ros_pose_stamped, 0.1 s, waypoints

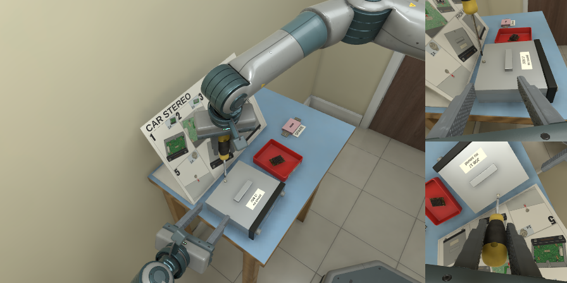R 681 41 222, 17 -17 -97, 72 69 0, 32. L 641 168 99, 9 -88 -47, -99 -10 0, 70. Base. Camera 406 423 815, 40 -50 -77, -82 -56 -7
right_pose: {position: {x: 0.6805, y: 0.0406, z: 0.2217}, orientation: {x: 0.391, y: 0.912, z: -0.047, w: 0.113}}
right_gripper: {position: 0.0324}
left_pose: {position: {x: 0.6412, y: 0.1681, z: 0.0995}, orientation: {x: 0.636, y: -0.574, z: 0.383, w: 0.346}}
left_gripper: {position: 0.0702}
base: {forward: 0.0000, left: 0.0000, turn_left: 0.000}

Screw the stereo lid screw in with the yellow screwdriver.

right_pose: {position: {x: 0.6790, y: 0.0376, z: 0.2227}, orientation: {x: 0.066, y: 0.990, z: -0.007, w: 0.122}}
right_gripper: {position: 0.0002}
left_pose: {position: {x: 0.6412, y: 0.1687, z: 0.0992}, orientation: {x: 0.636, y: -0.576, z: 0.378, w: 0.346}}
base: {forward: 0.0006, left: 0.0000, turn_left: 0.000}
